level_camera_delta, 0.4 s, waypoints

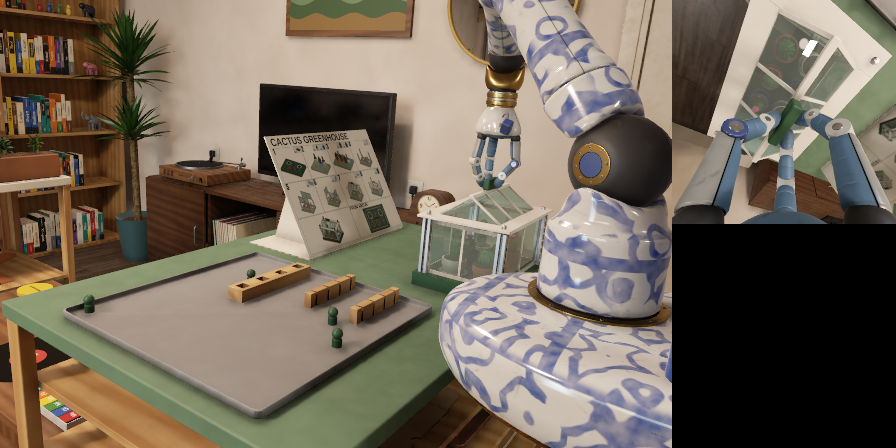R 333 191 1164, 0 100 -2, -81 1 59, 16, tips 0 -12 147, 14 12 147, -13 12 147. Base. Camera 410, 1 25 97, 100 -6 0

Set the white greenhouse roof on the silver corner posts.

R501504500500500500486t500515491i495488495m505488496 B500500500
